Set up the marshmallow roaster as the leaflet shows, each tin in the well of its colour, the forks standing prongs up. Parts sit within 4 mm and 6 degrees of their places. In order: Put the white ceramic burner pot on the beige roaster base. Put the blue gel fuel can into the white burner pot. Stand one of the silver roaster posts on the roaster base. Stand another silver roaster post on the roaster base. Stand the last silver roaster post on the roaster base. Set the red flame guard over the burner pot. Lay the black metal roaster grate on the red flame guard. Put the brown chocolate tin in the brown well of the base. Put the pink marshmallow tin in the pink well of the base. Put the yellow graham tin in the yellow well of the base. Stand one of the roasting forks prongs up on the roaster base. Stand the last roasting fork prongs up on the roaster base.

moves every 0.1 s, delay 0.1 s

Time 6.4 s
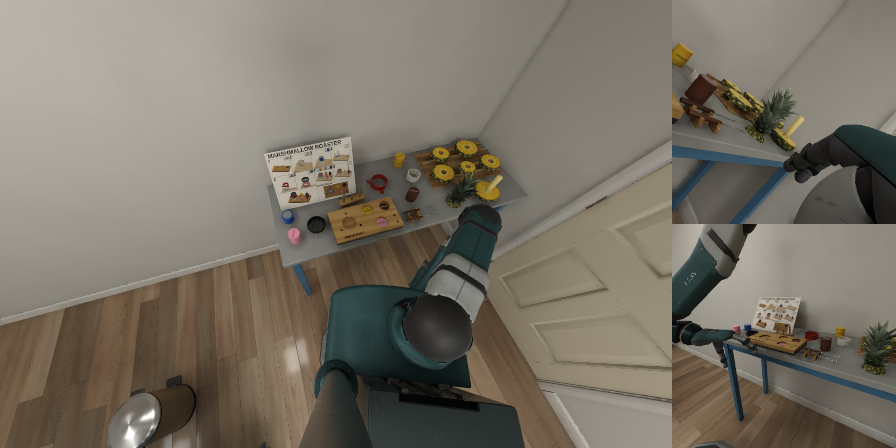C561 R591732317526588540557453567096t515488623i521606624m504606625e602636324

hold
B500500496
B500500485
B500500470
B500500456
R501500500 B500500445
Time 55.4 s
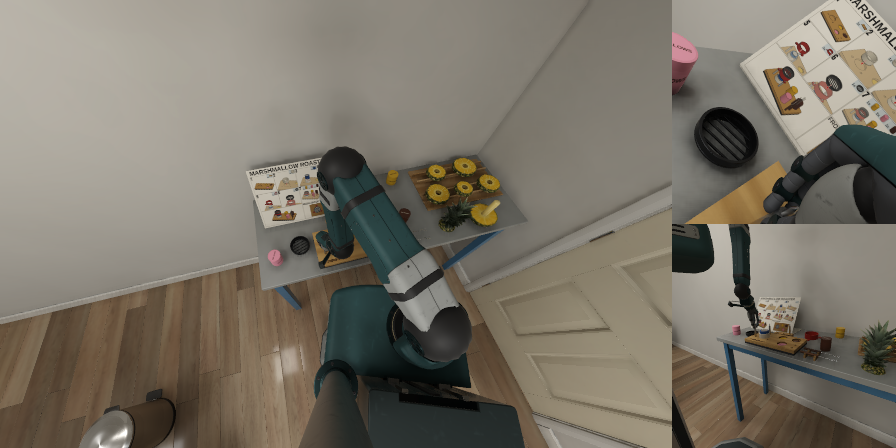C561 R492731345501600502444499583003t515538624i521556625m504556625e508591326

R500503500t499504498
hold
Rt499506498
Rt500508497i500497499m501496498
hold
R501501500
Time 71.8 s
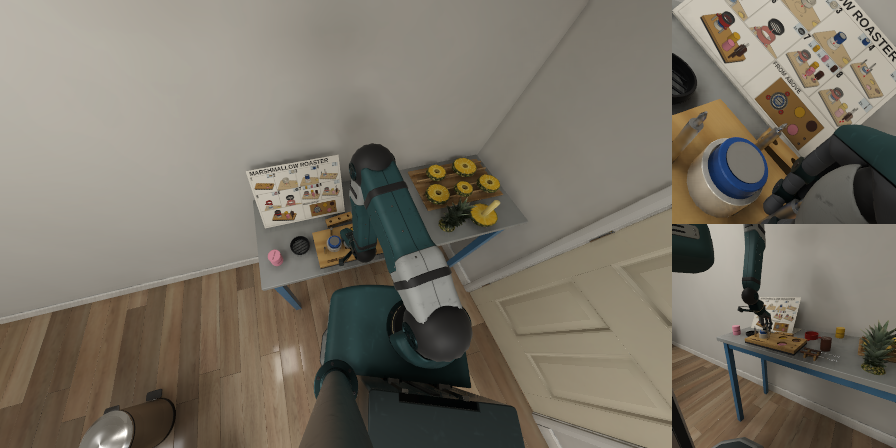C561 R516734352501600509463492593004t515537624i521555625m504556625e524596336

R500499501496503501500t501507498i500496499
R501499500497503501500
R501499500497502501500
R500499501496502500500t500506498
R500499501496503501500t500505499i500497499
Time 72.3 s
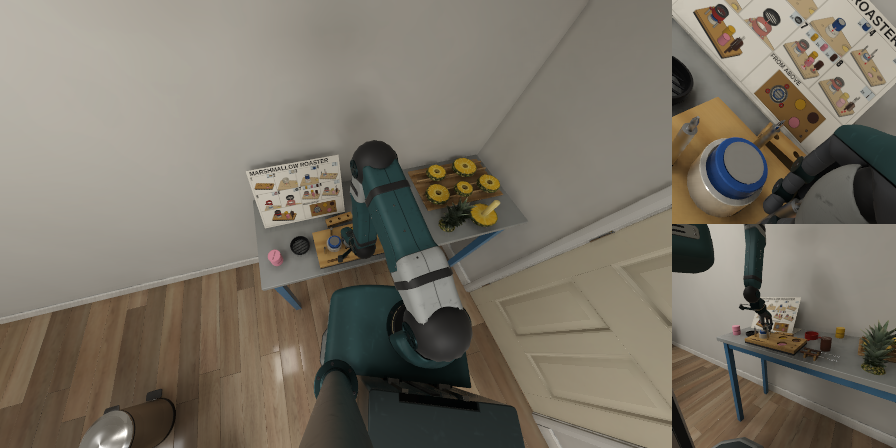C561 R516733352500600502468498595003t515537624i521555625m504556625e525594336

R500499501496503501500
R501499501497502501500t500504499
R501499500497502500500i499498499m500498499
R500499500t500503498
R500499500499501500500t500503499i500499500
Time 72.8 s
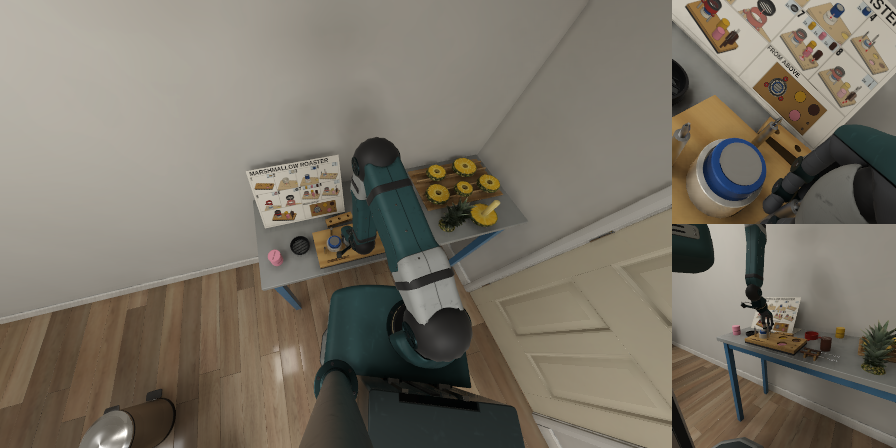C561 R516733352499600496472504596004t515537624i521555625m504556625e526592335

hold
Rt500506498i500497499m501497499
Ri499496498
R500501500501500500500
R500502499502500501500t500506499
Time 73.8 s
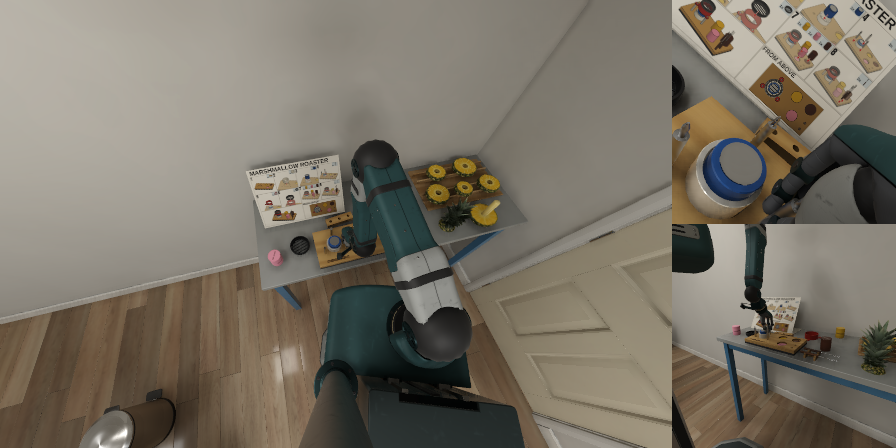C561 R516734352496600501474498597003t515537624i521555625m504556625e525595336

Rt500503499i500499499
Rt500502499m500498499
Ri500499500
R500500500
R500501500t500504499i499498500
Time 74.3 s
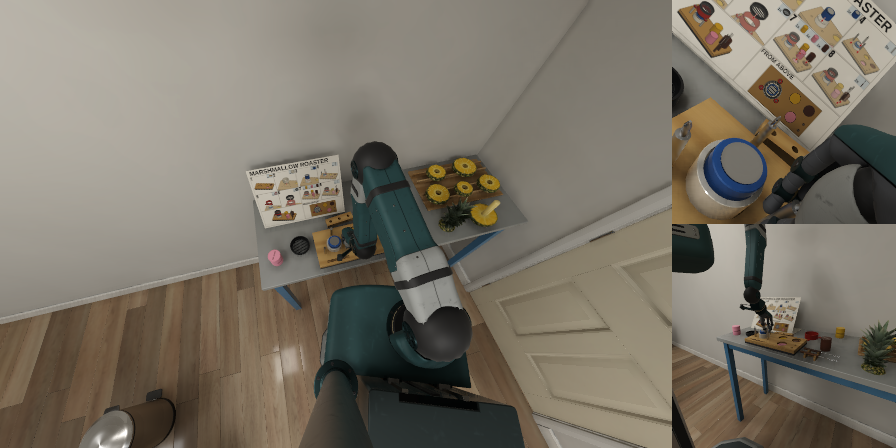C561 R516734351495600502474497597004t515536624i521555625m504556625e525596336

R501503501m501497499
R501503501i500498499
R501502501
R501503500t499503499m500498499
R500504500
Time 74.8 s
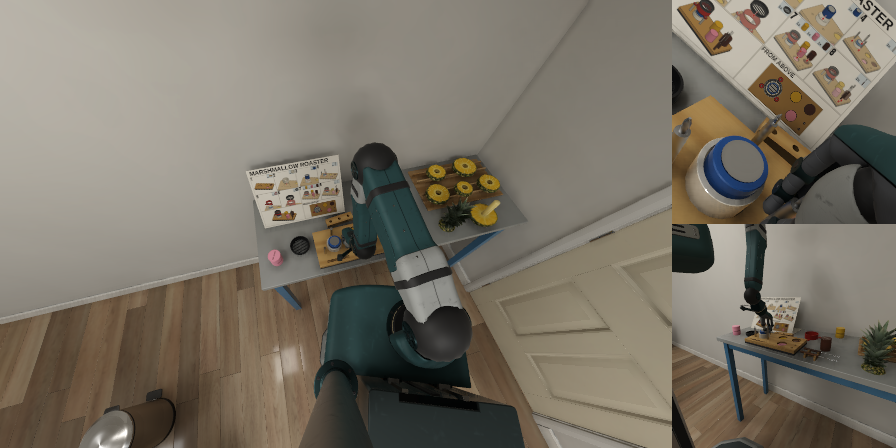C561 R516735352495600502474497597004t515536624i521555625m504556625e526597337

R500503500500500500500t499504499
Rt500505499m500497499
Ri499498499
hold
Rt500504499
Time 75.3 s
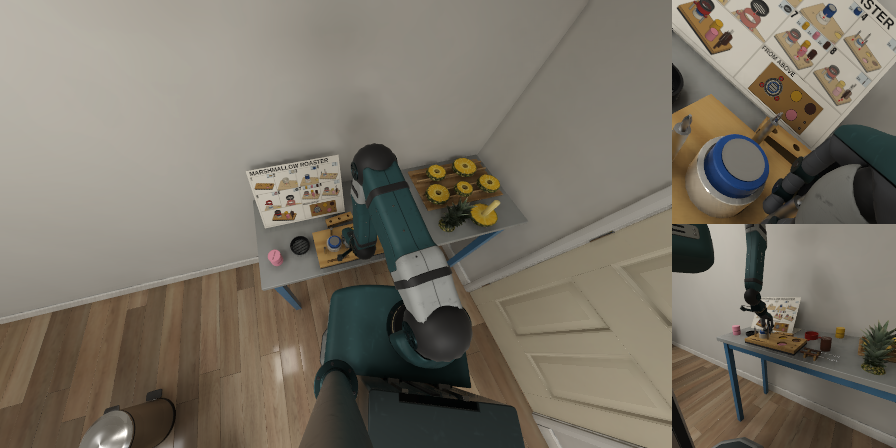C561 R516736352495600502474497597004t515537624i521555625m504555625e526597337

R500500499
R500499499t500503499
R500499499502501501500i500498500m501498499
R500499499504501502500
hold
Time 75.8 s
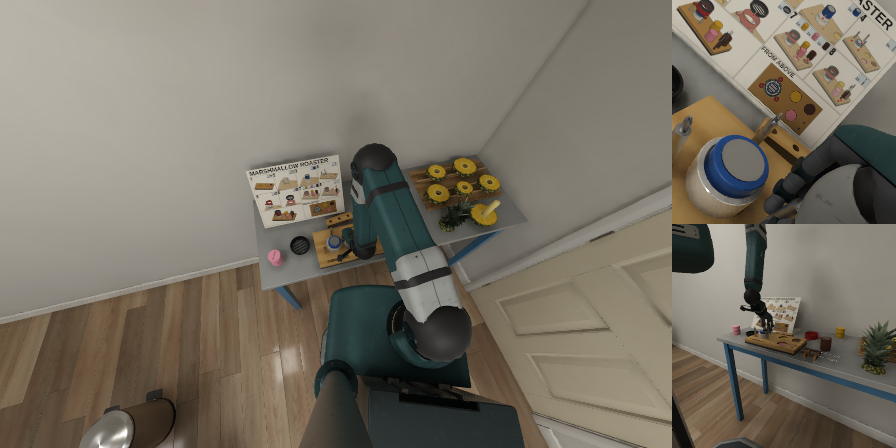C561 R516736352494600504475495597004t515536624i521555625m504556625e525598337

R500500499502500501500i500499499m500498499
R500500500501500500500t500503499
hold
Rt500504499i500498500
Rt500506498i500497499m500497498
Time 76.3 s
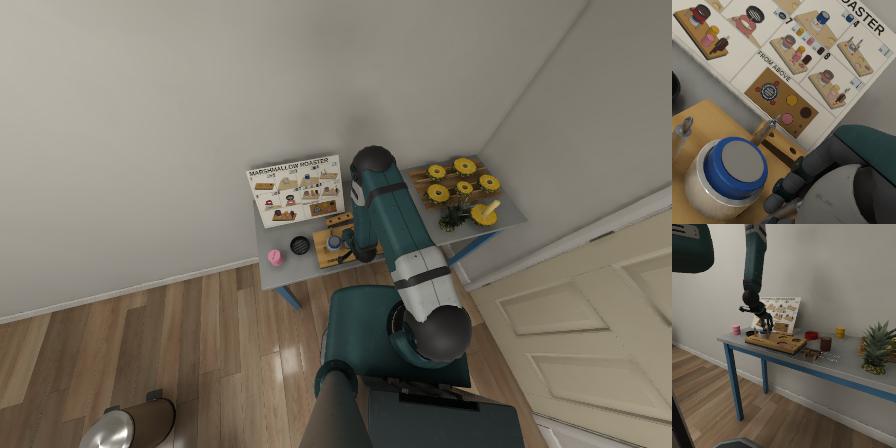C561 R516736352493600506475492596005t515536624i521556625m504556625e525599337

R500499500499498499500
R500499501499497497500m500497499
R500500501499497497500
Rt500507498i499496499m500496499
hold
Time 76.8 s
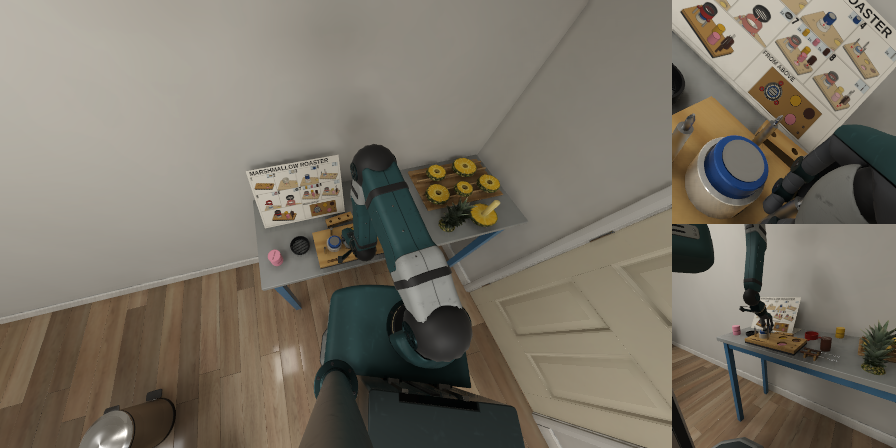C561 R516736352496600505471494596004t515537624i521555625m504556625e525598337

hold
R500500500t500506498i500497499
R500501500t500505498m501497498
R500502500t500504499i500498499
R500503500
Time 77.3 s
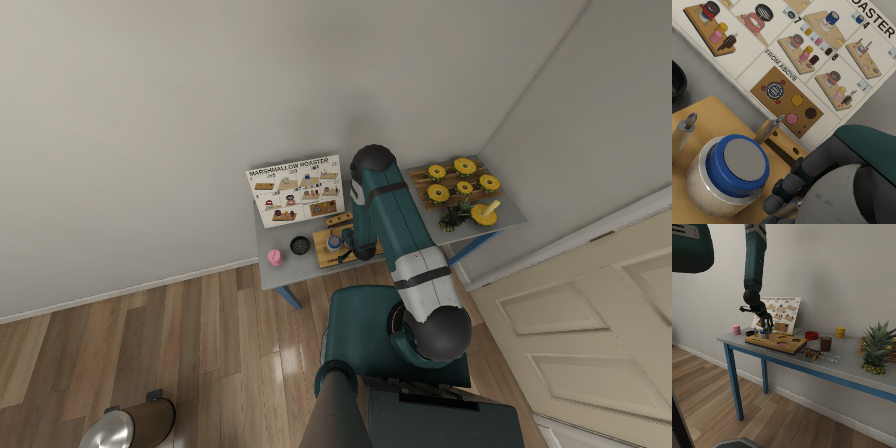C561 R516736352496600505471494596003t515537624i521555625m504555625e525598337

Rt500506499
Rt500507498i500497499m500497499
hold
Rt500506498
R500500500t500504499
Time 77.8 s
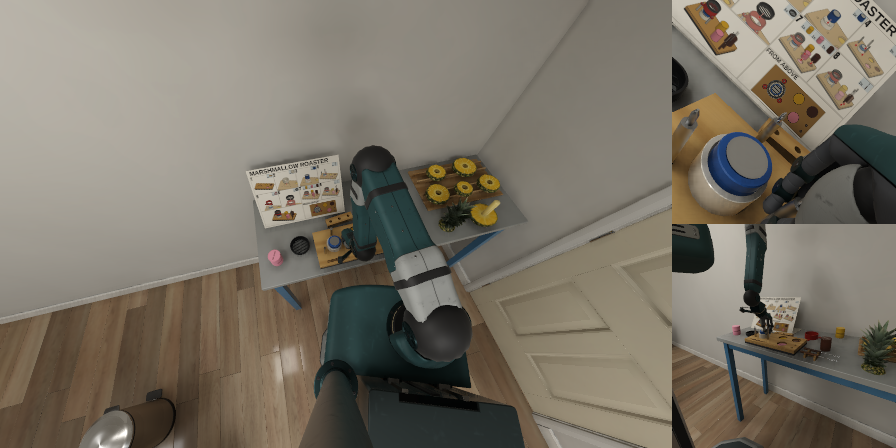C561 R516737352496600505471494596003t515537624i522555625m504556625e525599337

R500503500i499498500
R500507500
R500508500
R500508499t500503499m501498499
Rt499502499i500499499
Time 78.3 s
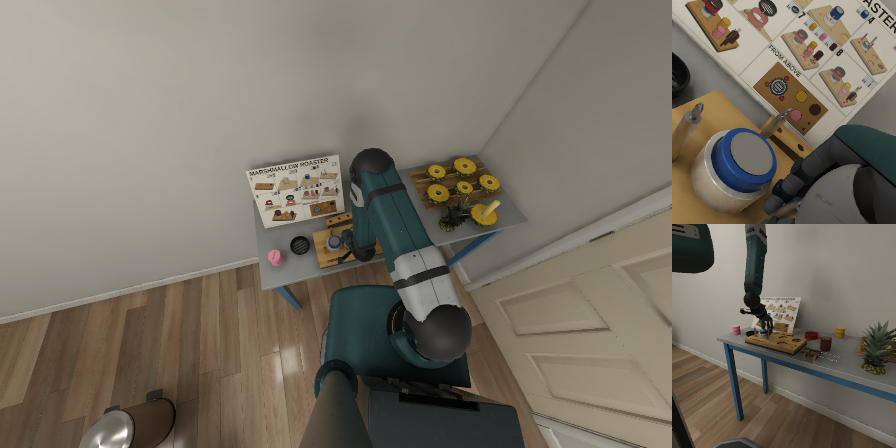C561 R516740352496600505471494596004t515536624i521555626m504555625e525602338

R500501500
Rm500499500
Rt500505499i500498500
Rm500498499
R500501500t500501500i500499500m500499500
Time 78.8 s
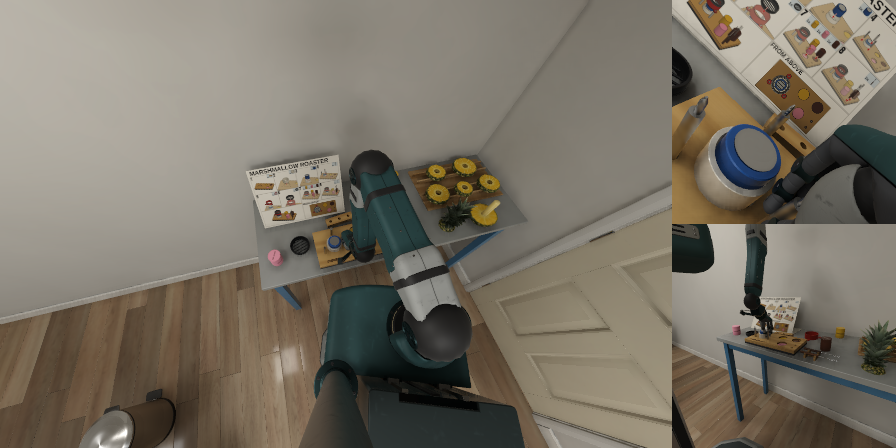C561 R516740352496600505471494596004t515536624i521555626m504556626e525602338

Rt500498500i500501500m500501500
Rt500496500i500504500m500503500
Rt500494500i500506500m500505500
R500501500t500494500i500508500m500508500
Rt500497500i500505500m500506500
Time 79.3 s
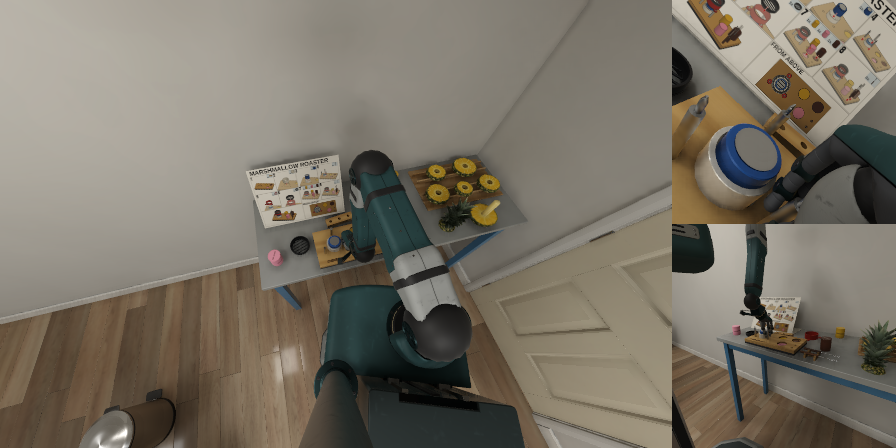C561 R516741352496600505471494596013t515531624i521560626m504559626e525603338

hold
hold
R501494499
R501485499
R501475499
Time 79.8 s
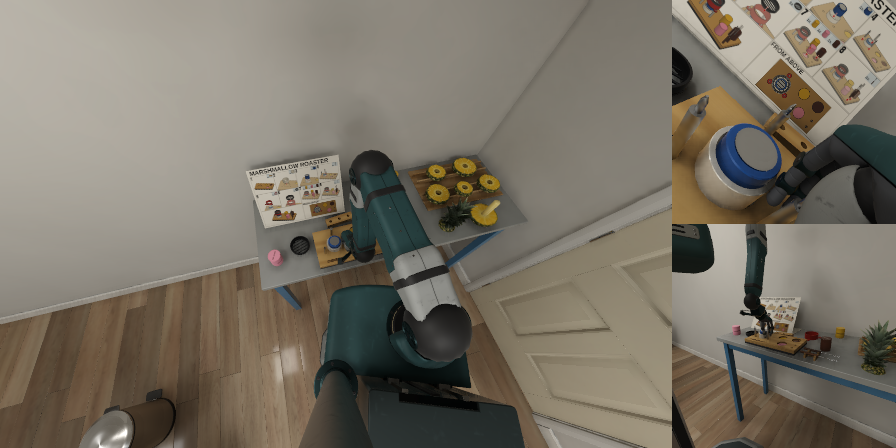C561 R516739352496600505471494596019t515529624i521563626m504564626e525600337

R501468499501499499500
R502469503502496497500
R504475510503494494500
R509482522505493492500
R514489536506493490500
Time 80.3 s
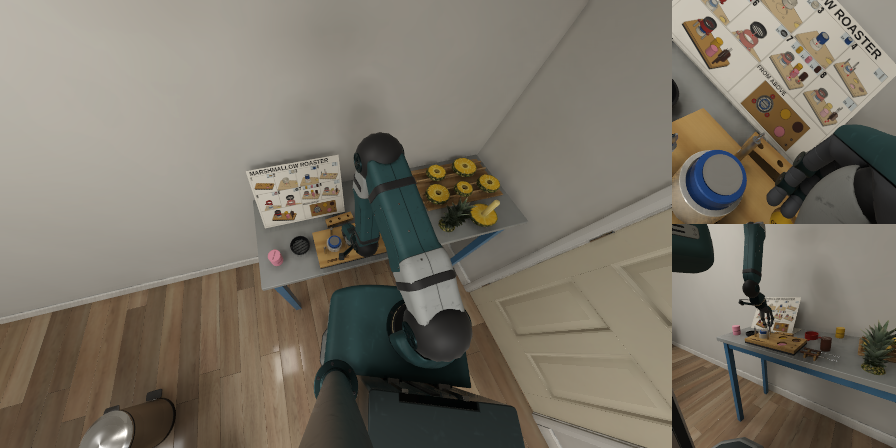C561 R518724355502600509465493593019t515529624i521563626m504564626e528585334

R517494544506493489500
R519498546506493489500
R519501546506493489500
R519503545506493489500
R519505545506493489500
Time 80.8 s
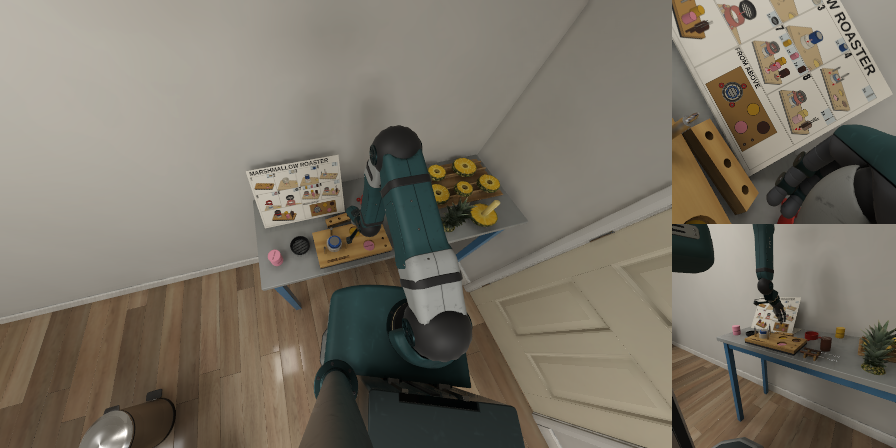C561 R527722379520596521451491587019t515529624i521563626m504564626e537587336

R519507545506493489500
R519510544505493488500
R518511544505492488500
R518513542505492488500
R517514539505493488500
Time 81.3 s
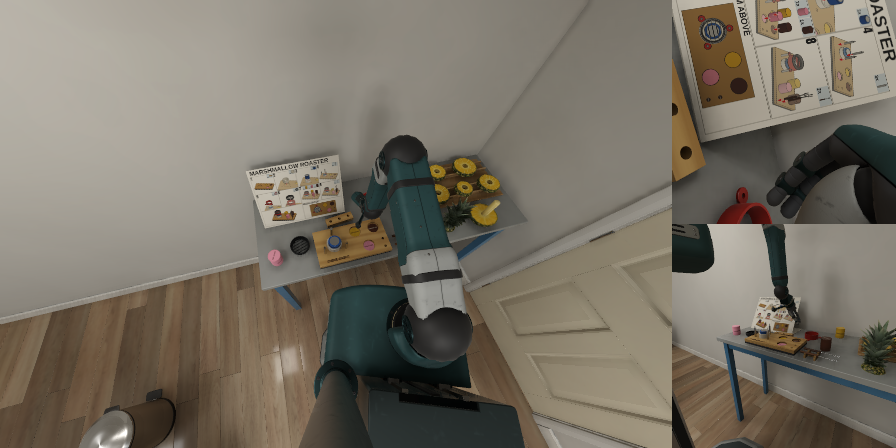C561 R537727404536587534438495578019t515529624i521563626m504564626e542598341

R513513532504494491500
R509510523503496493500
R505505512502497496500
hold
R500500500
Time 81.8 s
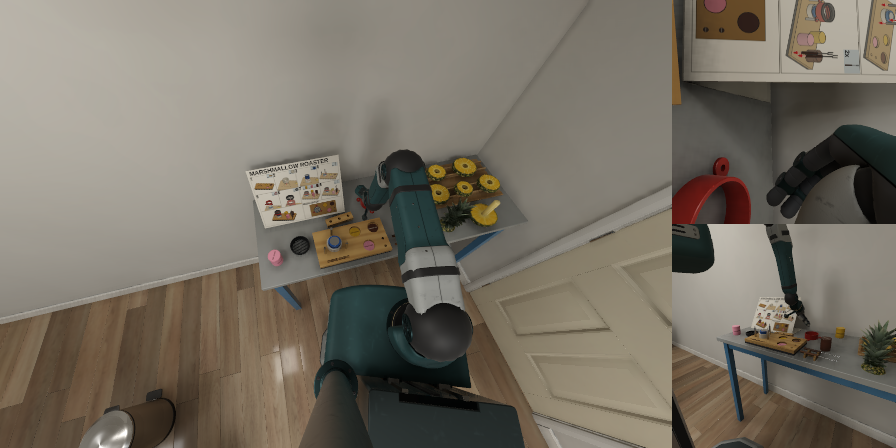C561 R543732417544579542431500572019t515529624i521563626m504564626e545606342

hold
hold
Rt500498501i500504501m500498499
Rt500488502i499516502m500488490
Rt500473502i497530501m501481473
Rt500465499i495532499m502481461
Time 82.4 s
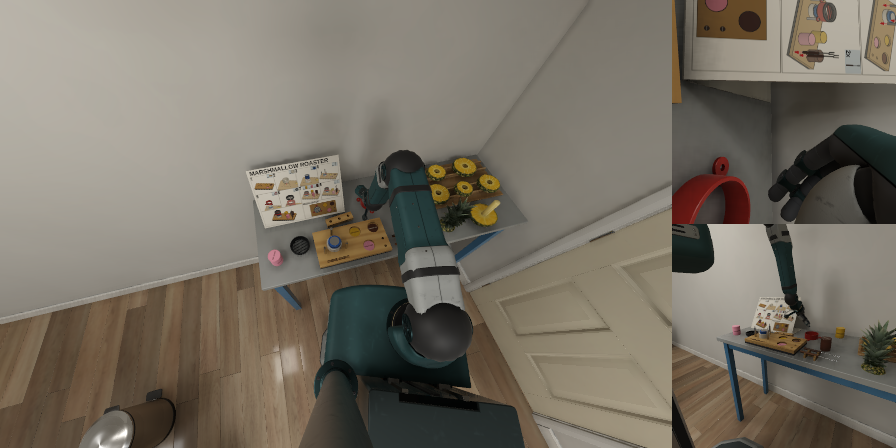C561 R543732417544579542431500573032t515518627i520579628m504552614e545607342

Rt500470497i495527496m502493464
Rt500482496m501498479
Rm500499491
Rm500500494
hold
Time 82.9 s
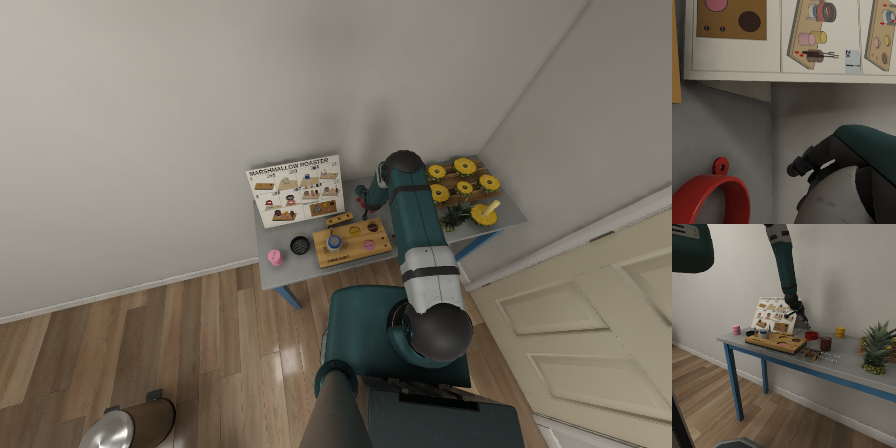C561 R543732417544579542431500573070t515488623i516604624m506543577e545607342

R501504501
R503510503500501500500
R506516505
R508522506500501500500
R508523507500502500500
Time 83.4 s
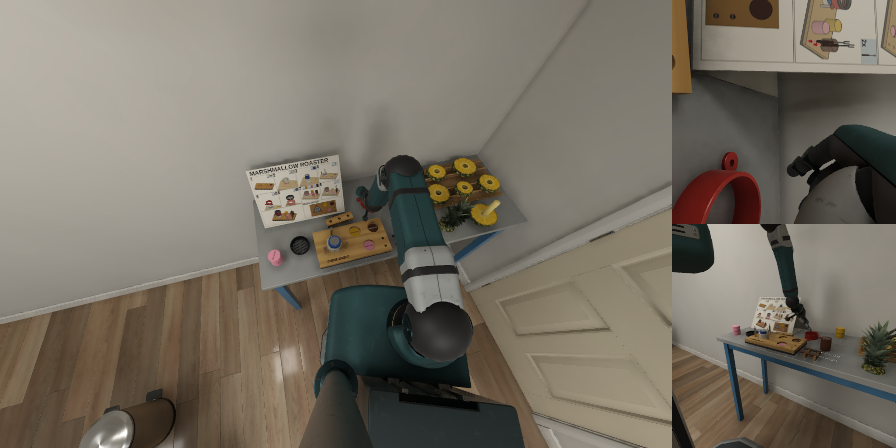C561 R545739419545579541432500574071t515488623i516604624m506544574e546614343

R507522507
R506519506500501500500
R505516505500501500500
R504511503
R502505501
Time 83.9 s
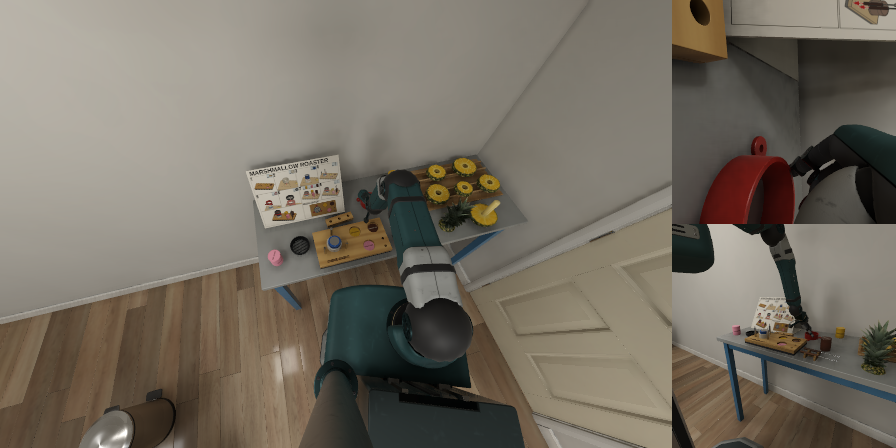C561 R549748422546579540434500575071t515488623i515605624m506544574e548625343

hold
hold
Rt500509501i500499500
Ri500499500
Rt500508501i501500500
Rt500504501i500495501
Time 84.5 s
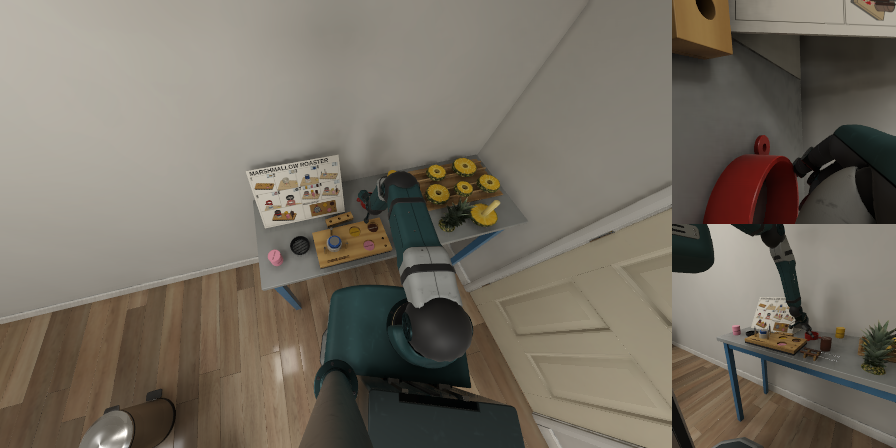C561 R549748422546579540434500575065t515493624i515603624m506544574e548625343

R501501500500500500500t500509503i500490503m500500498
Rt500515503i500485504m500500497
R501500500499501501500t500517503m500500497
R501500501497503503500m500500497
R501500501495506506500m500500497
